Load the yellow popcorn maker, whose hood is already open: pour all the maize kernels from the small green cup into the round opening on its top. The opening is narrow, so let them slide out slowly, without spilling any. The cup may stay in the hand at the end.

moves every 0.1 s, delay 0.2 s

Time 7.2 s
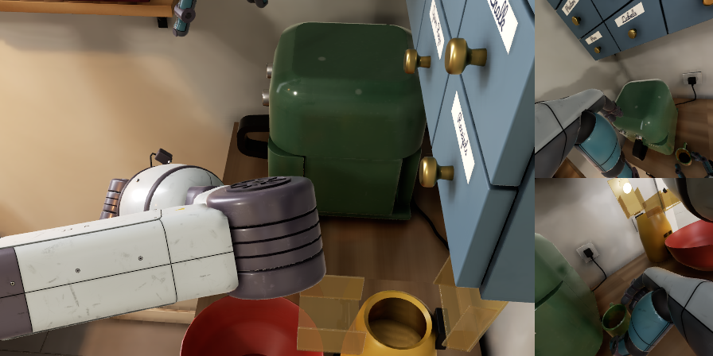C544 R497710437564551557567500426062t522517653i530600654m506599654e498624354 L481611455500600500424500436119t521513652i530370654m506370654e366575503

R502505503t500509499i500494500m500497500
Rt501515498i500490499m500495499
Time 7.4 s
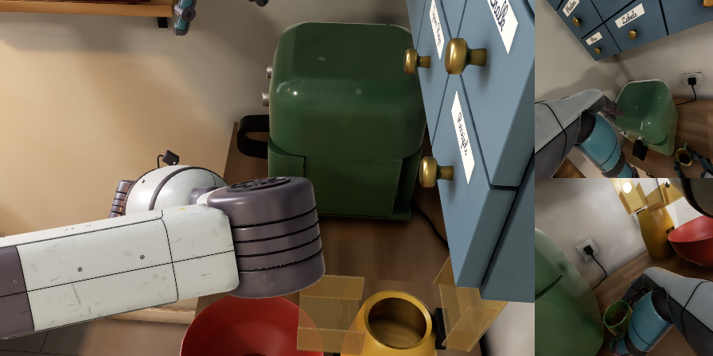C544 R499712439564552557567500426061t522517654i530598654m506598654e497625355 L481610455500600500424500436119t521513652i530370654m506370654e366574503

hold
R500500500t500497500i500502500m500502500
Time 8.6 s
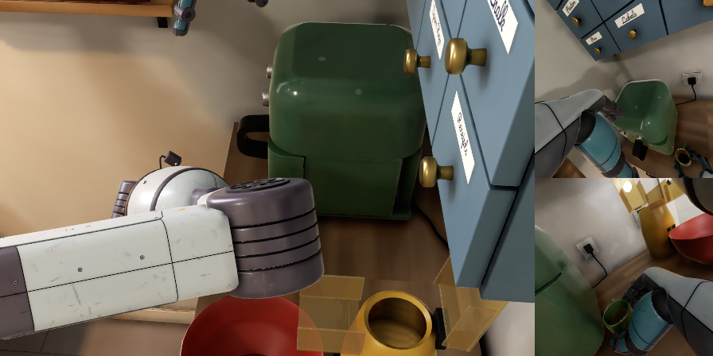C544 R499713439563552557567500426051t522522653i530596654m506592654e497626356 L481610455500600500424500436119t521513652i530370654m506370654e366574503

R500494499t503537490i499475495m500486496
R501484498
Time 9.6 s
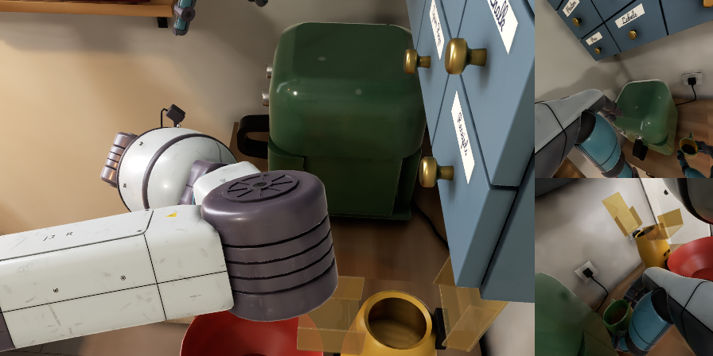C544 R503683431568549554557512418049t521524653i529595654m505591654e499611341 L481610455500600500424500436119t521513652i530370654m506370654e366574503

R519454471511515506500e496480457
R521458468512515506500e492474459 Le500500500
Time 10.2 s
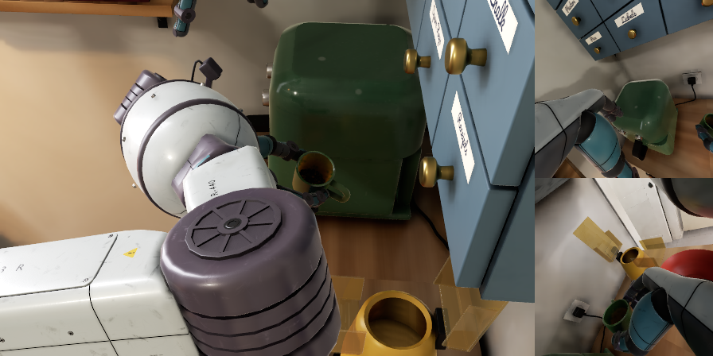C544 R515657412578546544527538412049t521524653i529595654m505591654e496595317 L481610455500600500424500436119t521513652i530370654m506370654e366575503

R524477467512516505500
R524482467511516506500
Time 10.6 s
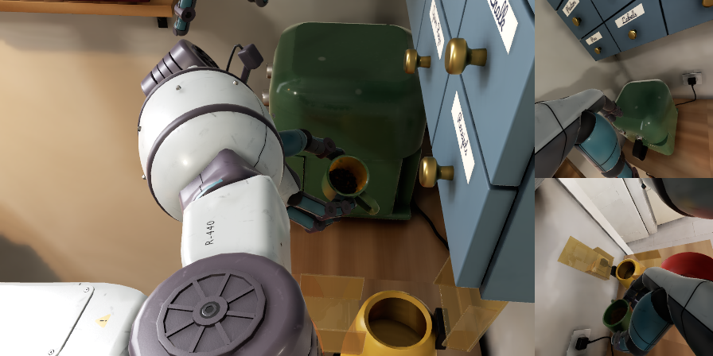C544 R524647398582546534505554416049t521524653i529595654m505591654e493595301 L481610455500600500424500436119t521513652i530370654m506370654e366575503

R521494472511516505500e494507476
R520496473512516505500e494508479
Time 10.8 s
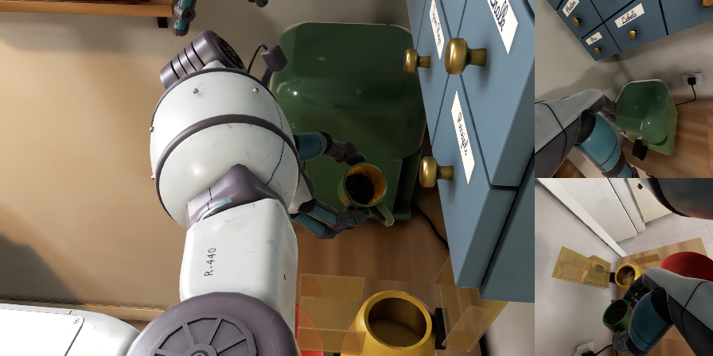C544 R529644392584546529494560420049t521524653i529595654m505591654e492597294 L481610455500600500424500436119t521513652i530370654m506370654e366575503

R518501475512516504500e495510481
R517504477511515504500e495508483
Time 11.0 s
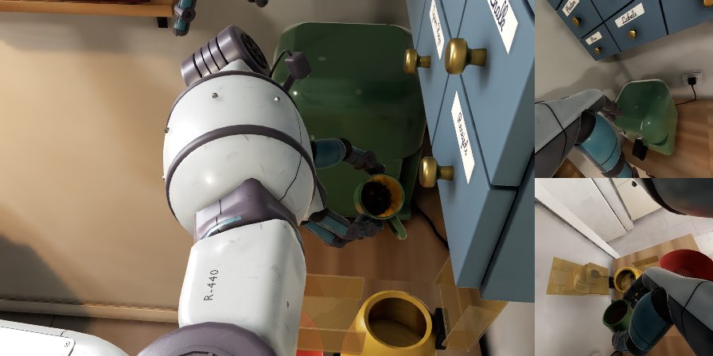C544 R533643386585547523483566427049t521524653i529595654m505591654e490598289 L481610455500600500424500436119t521513652i530370654m506370654e366575503

R514505482510514504500
R511505486510514504500
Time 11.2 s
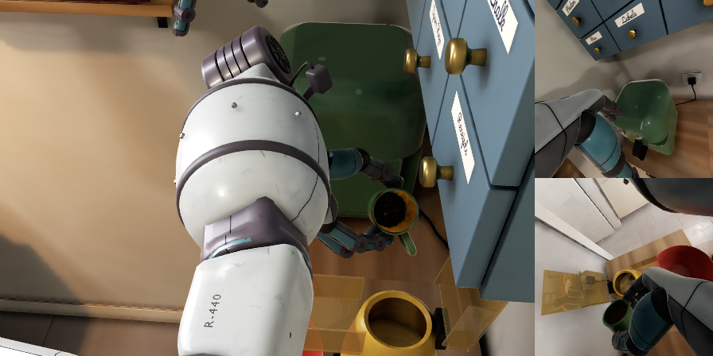C544 R537644381586548518473571435049t521524653i529595654m505591654e489600285 L481611455500600500424500436119t521513652i530370654m506370654e366575503

R507506490508511504500
R505504494507508503500
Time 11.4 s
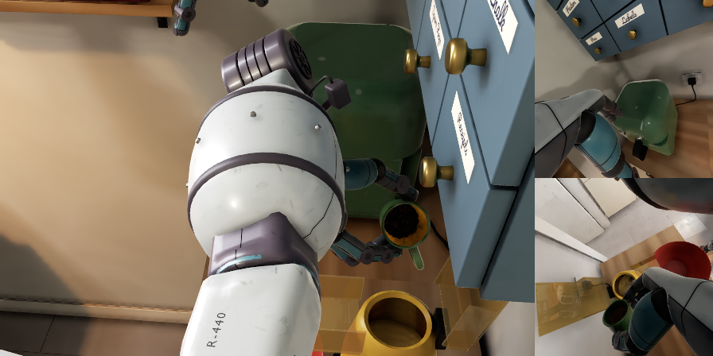C544 R540645377586550513465575444049t521524653i529595654m505591654e488602282 L481610455500600500424500436119t521513652i530370654m506370654e366574503

R503503497504505501500
R501501499
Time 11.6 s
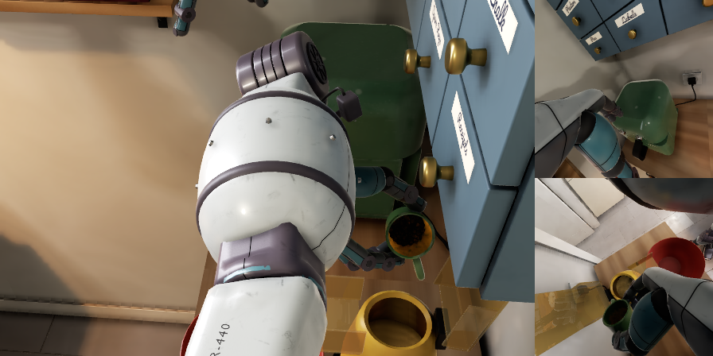C544 R541646375585552509459577451049t521524653i529595654m505591654e488603280 L481610455500600500424500436119t521513652i530370654m506370654e366574503

hold
hold
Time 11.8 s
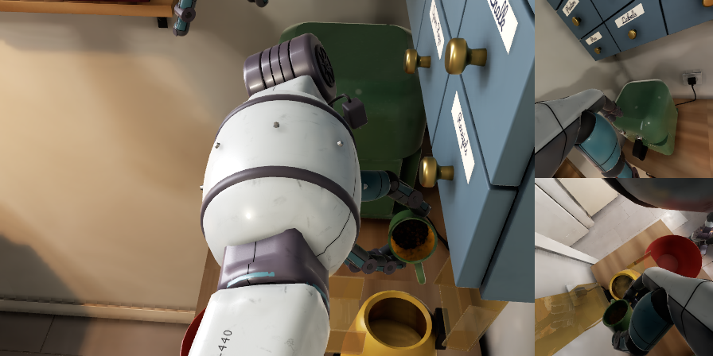C544 R542647374585552508457578454049t521524653i529595654m505591654e488604280 L481610455500600500424500436119t521513652i530370654m506370654e366574503

hold
hold
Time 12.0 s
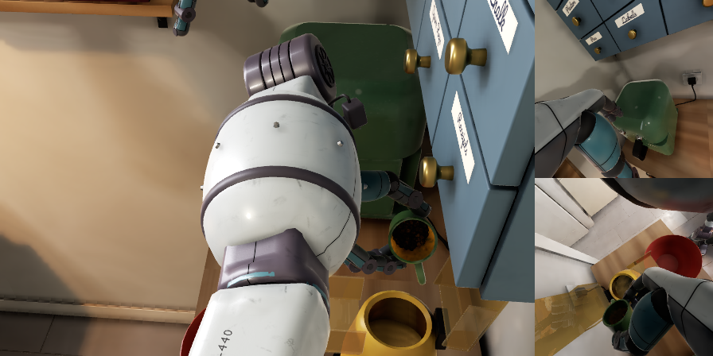C544 R542647374585552508457578454049t521524653i529595654m505591654e488604280 L481610455500600500424500436119t521513652i530370654m506370654e366574503

hold
hold
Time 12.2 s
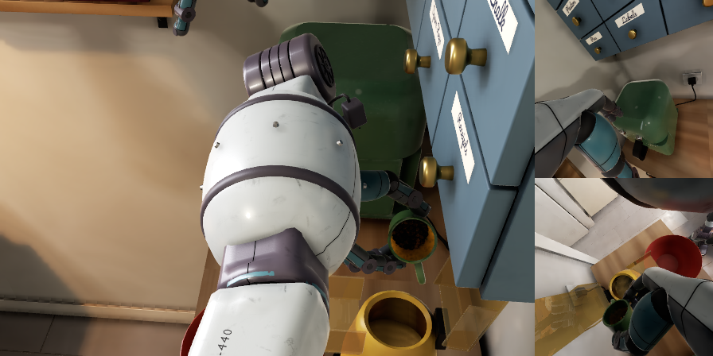C544 R542647374585552508457578454049t521524653i529595654m505591654e488604280 L481610455500600500424500436119t521513652i530370654m506370654e366574503

hold
hold
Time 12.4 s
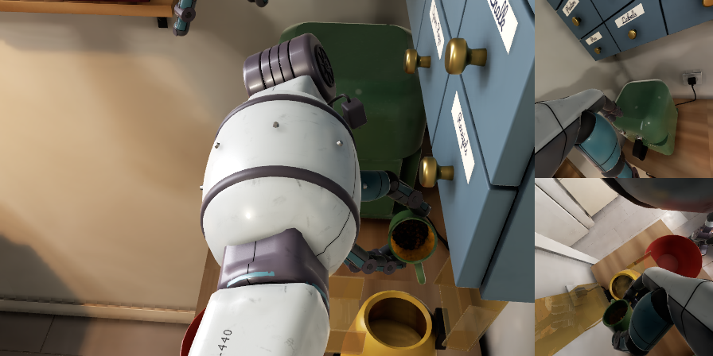C544 R542647374585552508457578454049t521524653i529595654m505591654e488604280 L481610455500600500424500436119t521513652i530370654m506370654e366574503

R501501499505503500500
R503503498511506500500
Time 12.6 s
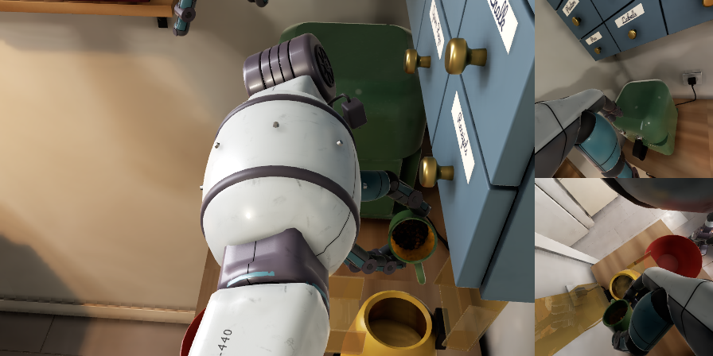C544 R542647374585552508457578454049t521524653i529595654m505591654e488604280 L481610455500600500424500436119t521513652i530370654m506370654e366574503

R504504496515508500500
R503503496517508500500
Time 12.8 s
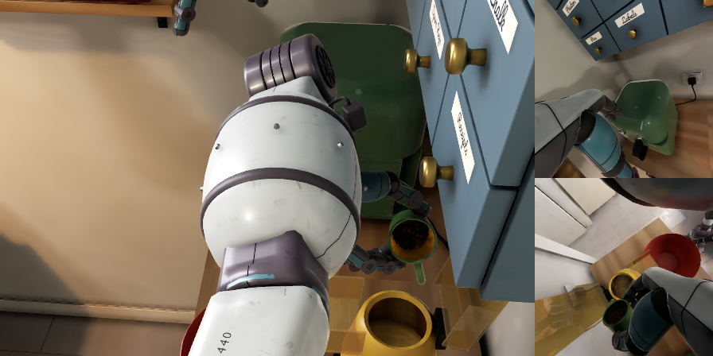C544 R542647374586551507456580458049t521524653i529595654m505591654e488604279 L481610455500600500424500436119t521513652i530370654m506370654e366574503

R502503496518508500500
R501503495518508500500
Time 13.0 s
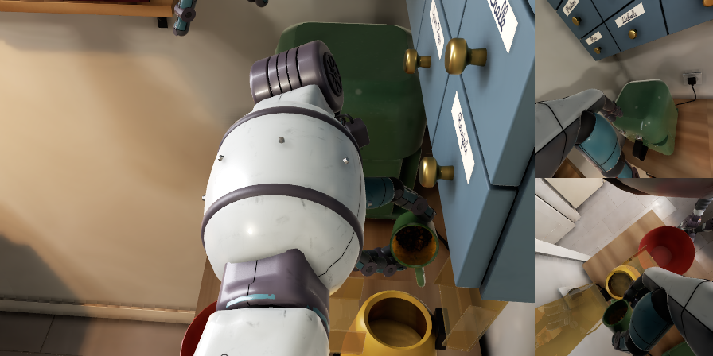C544 R543648374586550508454583470049t521524653i529595654m505591654e487606276 L481610455500600500424500436119t521513652i530370654m506370654e366574503

R500503495518507501500
R500502495517505501500
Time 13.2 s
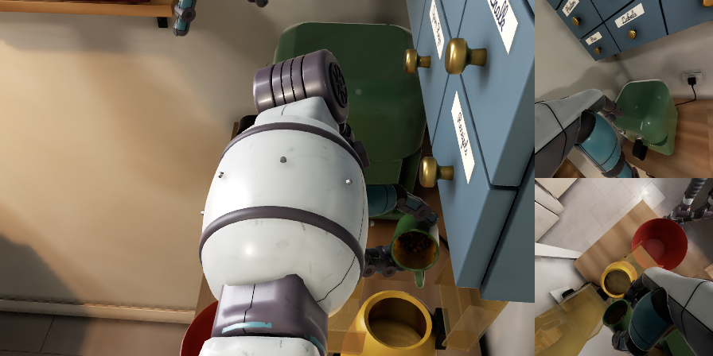C544 R543649373587549509453587483049t521524653i529595654m505591654e485608272 L481610455500600500424500436119t521513652i530370654m506370654e366574503

R500502495516504502500
R500502496514503502500t504540488i500474494m501485496
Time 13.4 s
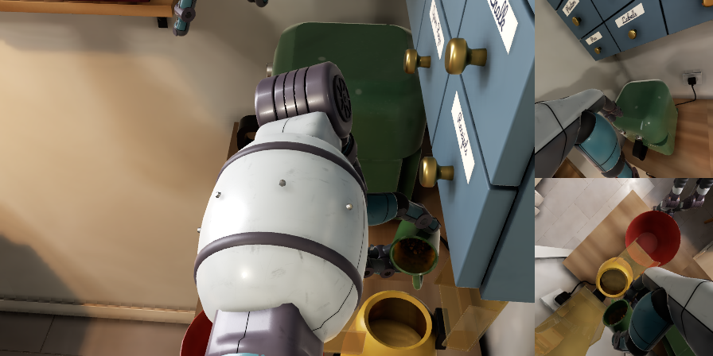C544 R543649372587548511452588497049t521524653i529595654m505591654e483611268 L481610455500600500424500436119t521513652i530370654m506370654e366574503

R500501497512502502500
R500501497509501501500
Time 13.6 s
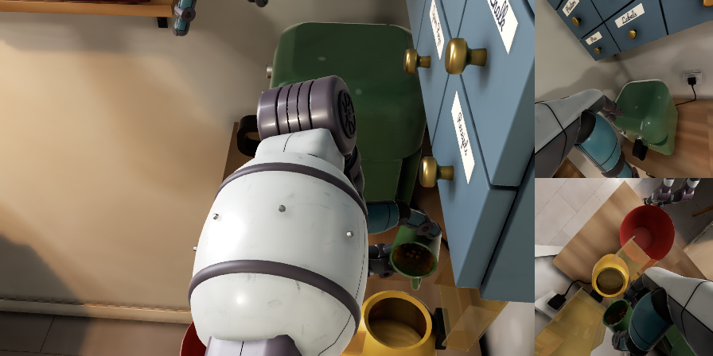C544 R543650371587548513451587507049t521524653i529595654m505591654e480613263 L481610455500600500424500436119t521513652i530370654m506370654e366574503

R500501497508501501500
R499500498507501501500
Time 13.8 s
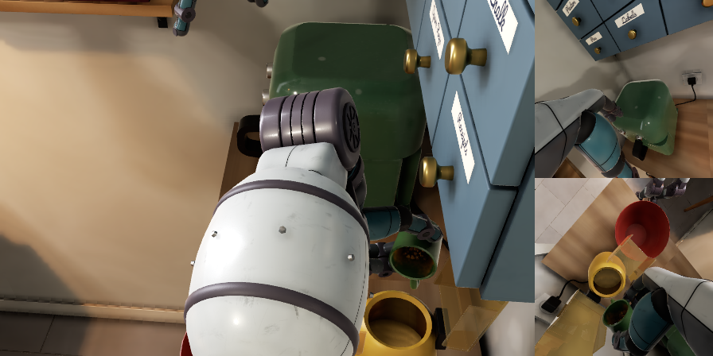C544 R544650371586548516450585515049t521524653i529595654m505591654e478615260 L481610455500600500424500436119t521513652i530370654m506370654e366574503

R499499498506500501500
R500500498505500501500
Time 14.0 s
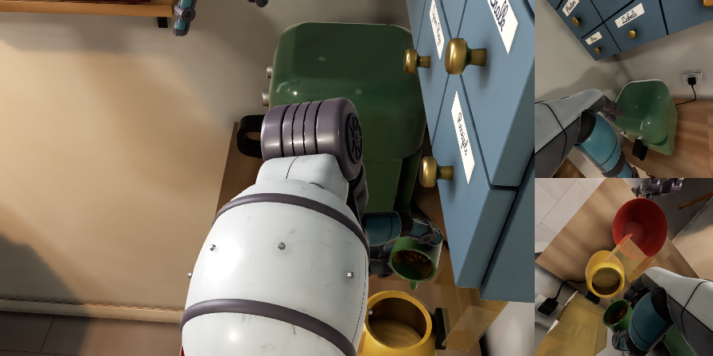C544 R544650370586548517450584520049t521524653i529595654m505591654e477616258 L481610455500600500424500436119t521513652i530370654m506370654e366574503

R500500498505500501500
R499500499505500501500
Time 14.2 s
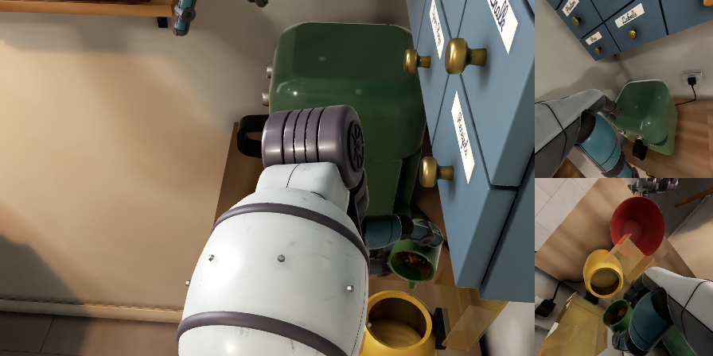C544 R543650370586547519449583523049t521524653i529595654m505591654e476617256 L481610455500600500424500436119t521513652i530370654m506370654e366574503

R499500499505500501500
R500500498504500501500
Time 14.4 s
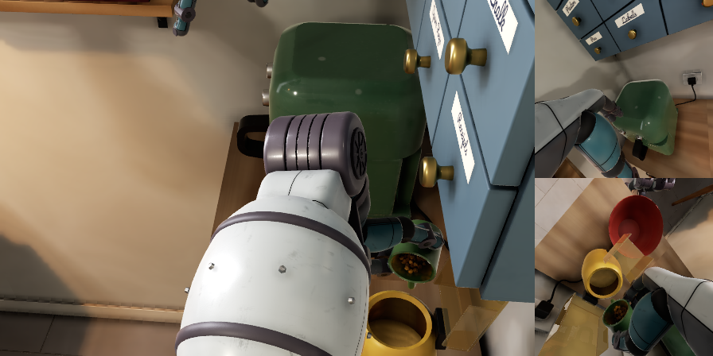C544 R543650370586547520448582526049t521524653i529595654m505591654e475618254 L481610455500600500424500436119t521513652i530370654m506370654e366574503

R500500498504500501500
R499500498505500501500
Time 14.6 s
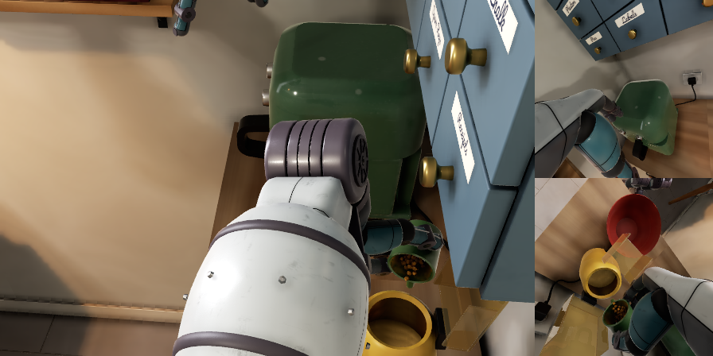C544 R543650370585547522448580529049t521524653i529595654m505591654e474619253 L481610455500600500424500436119t521513652i530370654m506370654e366574503

R499500498505501501500
R499500498505501501500
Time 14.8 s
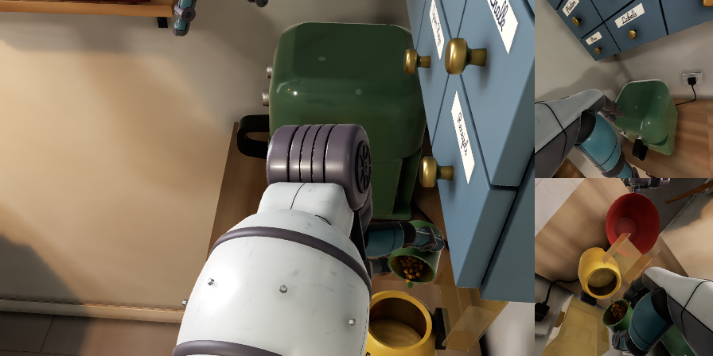C544 R543650369585547523447579531049t521524653i529595654m505591654e473619252 L481610455500600500424500436119t521513652i530370654m506370654e366574503

R500500499505500501500
R500500499505500501500
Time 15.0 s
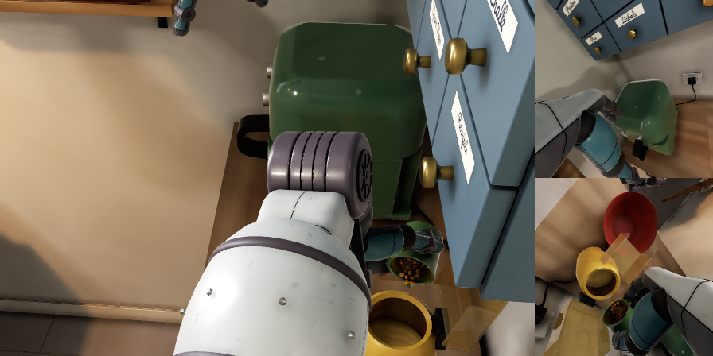C544 R543650369585547524447578534049t521524653i529595654m505591654e471620250 L481610455500600500424500436119t521513652i530370654m506370654e366574503

R500500498505500501500
R499500498505500500500
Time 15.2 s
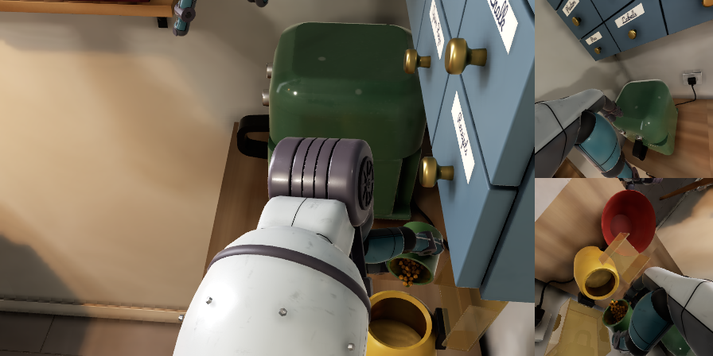C544 R543650369584547526447576537049t521524653i529595654m505591654e470621249 L481610455500600500424500436119t521513652i530370654m506370654e366574503

R499500498505500500500
R499500498505500501500
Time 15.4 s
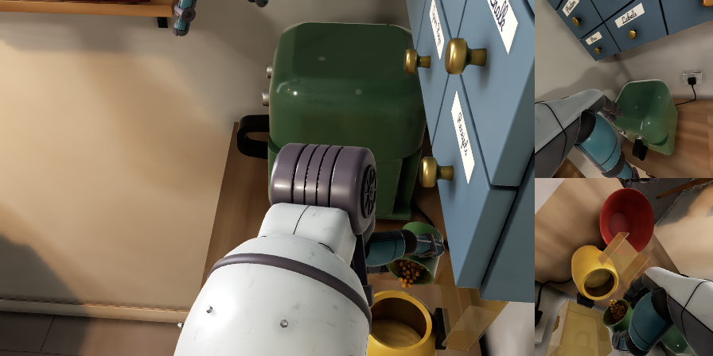C544 R543651368584547527446574540049t521524653i529595654m505591654e469622248 L481610455500600500424500436119t521513652i530370654m506370654e366574503

R500500498505500501500
R500500498505499501500
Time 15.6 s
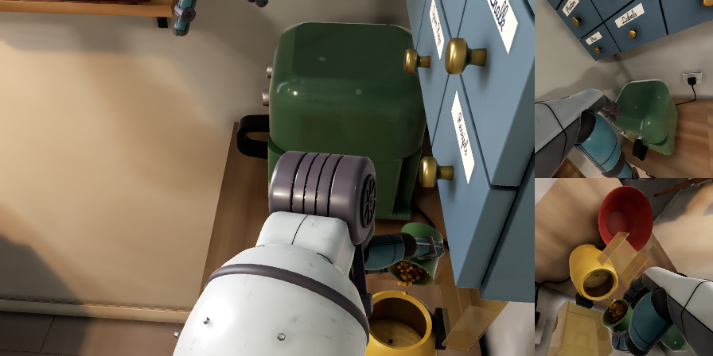C544 R543651368584546529446573542049t521524653i529595654m505591654e468622247 L481610455500600500424500436119t521513652i530370654m506370654e366574503

R499500498505499500500
R499500498505500500500
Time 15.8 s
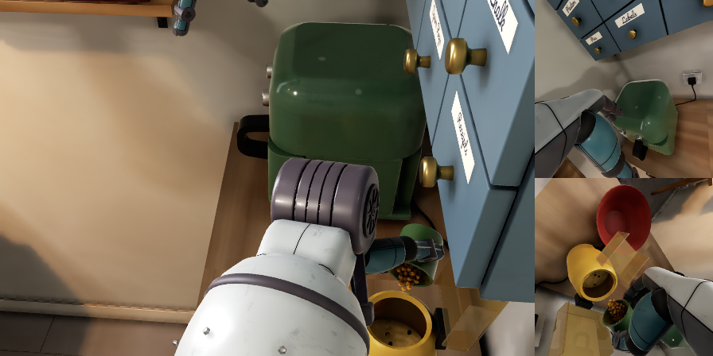C544 R543651368584545530446571545049t521524653i529595654m505591654e467623245 L481610455500600500424500436119t521513652i530370654m506370654e366574503

R499501498505500501500
R500500498505500501500
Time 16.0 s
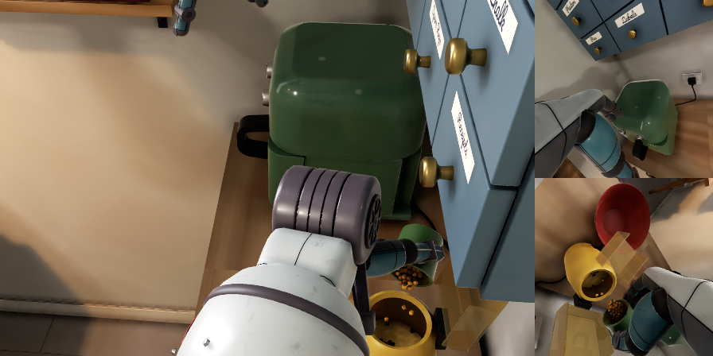C544 R543651368584544532445569547049t521524653i529595654m505591654e465624244 L481610455500600500424500436119t521513652i530370654m506370654e366574503

R500501498504499501500
R499501498504499500500
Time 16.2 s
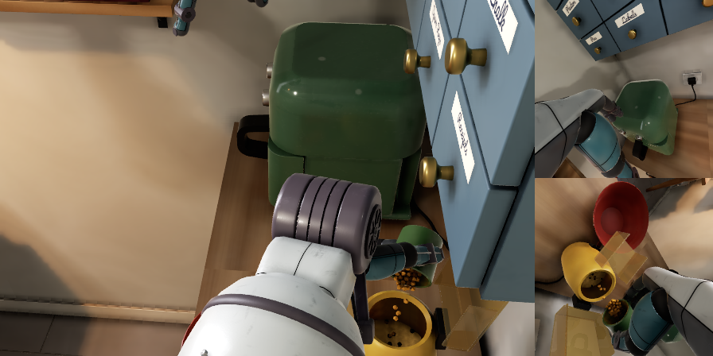C544 R543651367583544533445567549049t521524653i529595654m505591654e464625243 L481610455500600500424500436119t521513652i530370654m506370654e366574503

R499501498505500500500
R499500498505500500500
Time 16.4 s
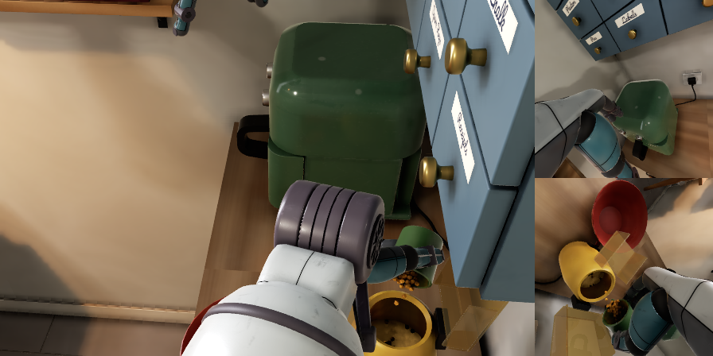C544 R543651367583543535444566551049t521524653i529595654m505591654e463625241 L481610455500600500424500436119t521513652i530370654m506370654e366574503

R499500498505499501500
R499500498505499501500
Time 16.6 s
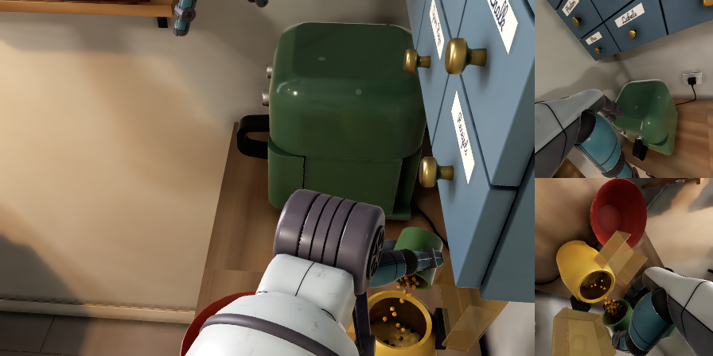C544 R543651367583542536444564554049t521524653i529595654m505591654e462626240 L481610455500600500424500436119t521513652i530370654m506370654e366574503

R500501498505500501500
R500501498506500500500
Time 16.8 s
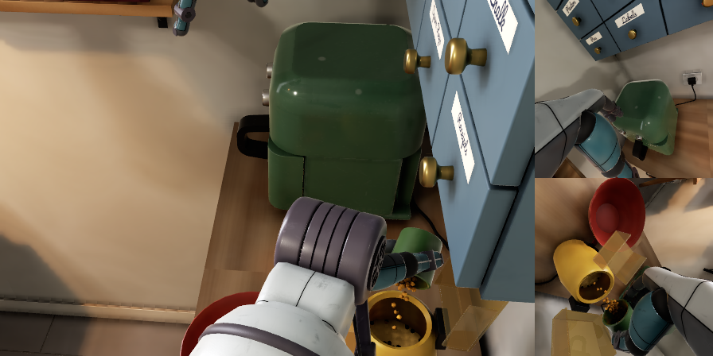C544 R542651366583541538444561555049t521524653i529595654m505591654e460626239 L481610455500600500424500436119t521513652i530370654m506370654e366574503

R499501498507499500500e491507493
R498501497507498501500
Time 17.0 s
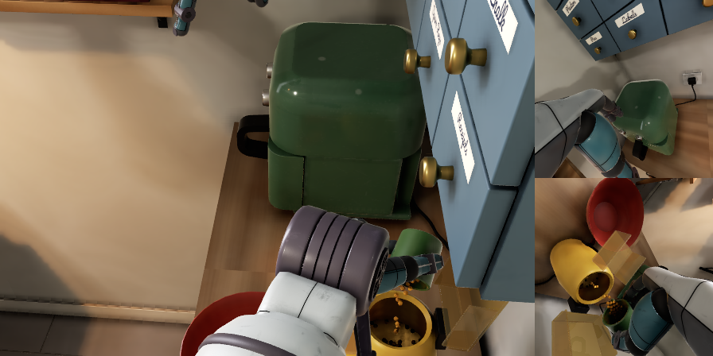C544 R542652366582541540443559557049t521524653i529595654m505591654e459627238 L481610455500600500424500436119t521513652i530370654m506370654e366574503

R499501496507498501500
R499501497508499500500
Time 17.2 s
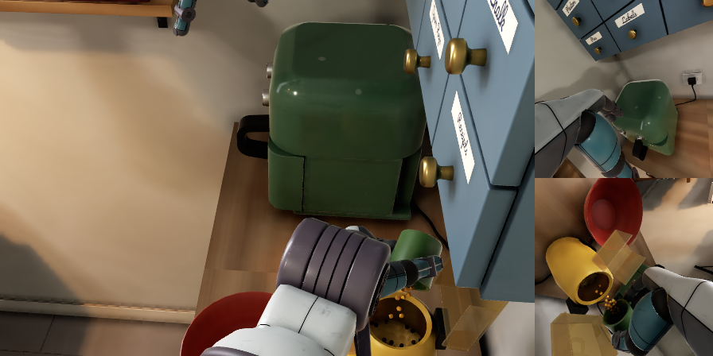C544 R542652366582539542443556560049t521524653i529595654m505591654e457628236 L481611455500600500424500436119t521513652i530370654m506370654e366575503

R499503497508499500500
R499502497508499500500e489509493
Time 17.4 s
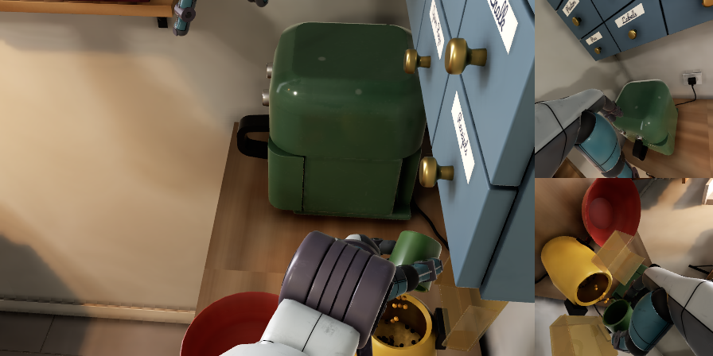C544 R542652365581537545442553562049t521524653i529595654m505591654e456630235 L481610455500600500424500436119t521513652i530370654m506370654e366575503

R500500498505499500500
R500500499
